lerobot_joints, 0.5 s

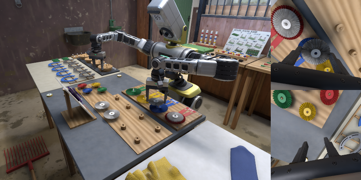R joints 131 72 -123 104 -77 93 -12, 400 -381 120, 0 0 -100, 64 -77 0, 48. L joints 111 50 -103 129 -79 84 -64, 332 166 79, 1 0 -100, 64 -77 0, 83. Torso joints 312. Base. Camera 893 721 537, -54 -71 -45, -80 60 0
{"right_j1.pos": 130.8, "right_j2.pos": 72.1, "right_j3.pos": -123.1, "right_j4.pos": 103.6, "right_j5.pos": -77.1, "right_j6.pos": 93.2, "right_j7.pos": -11.5, "right_grip.pos": 44, "left_j1.pos": 110.5, "left_j2.pos": 50.3, "left_j3.pos": -103.4, "left_j4.pos": 128.7, "left_j5.pos": -78.7, "left_j6.pos": 84.1, "left_j7.pos": -63.8, "left_grip.pos": 76, "t1.pos": 312.1, "forward.pos": 0.0, "left.pos": 0.0, "turn_left.pos": 0.0}

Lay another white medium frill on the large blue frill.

{"right_j1.pos": 130.9, "right_j2.pos": 72.1, "right_j3.pos": -123.0, "right_j4.pos": 103.5, "right_j5.pos": -77.0, "right_j6.pos": 93.4, "right_j7.pos": -11.5, "right_grip.pos": 44, "left_j1.pos": 110.2, "left_j2.pos": 51.2, "left_j3.pos": -104.1, "left_j4.pos": 134.3, "left_j5.pos": -79.7, "left_j6.pos": 82.8, "left_j7.pos": -59.3, "left_grip.pos": 74, "t1.pos": 311.2, "forward.pos": 0.0, "left.pos": 0.0, "turn_left.pos": 0.0}
